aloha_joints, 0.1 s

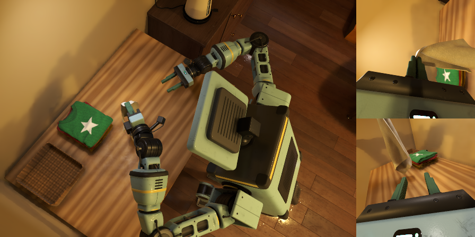R joints 125 74 -94 126 92 -8 -4, 540 -176 179, 59 78 -20, 80 -60 -1, 45. L joints 150 46 -84 106 79 -41 -54, 604 83 400, 71 -64 -28, -21 19 -96, 3. Torso joints 286. Base. Camera 348 463 1412, 6 -38 -92, -92 -38 10
[2.622, 0.795, -1.466, 1.855, 1.382, -0.714, -0.950, 0.03, 2.177, 1.286, -1.642, 2.197, 1.614, -0.148, -0.071, 0.41, 0.286, 0.000, 0.000, 0.000]

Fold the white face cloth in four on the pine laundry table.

[2.625, 0.795, -1.464, 1.853, 1.383, -0.714, -0.950, 0.00, 1.991, 1.277, -1.430, 2.163, 1.926, -0.211, -0.409, 0.41, 0.285, 0.000, 0.000, 0.000]
